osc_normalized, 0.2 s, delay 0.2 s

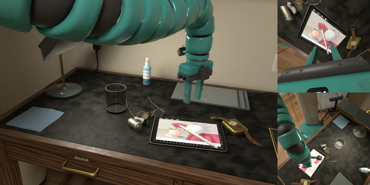R 715 76 140, 0 0 -100, 99 16 0, 40. Camera 188 -514 513, 44 79 -42, 88 -48 2

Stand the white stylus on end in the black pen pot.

[-0.002, 0.002, -0.132, 0.000, 0.000, 0.000, 0.27]
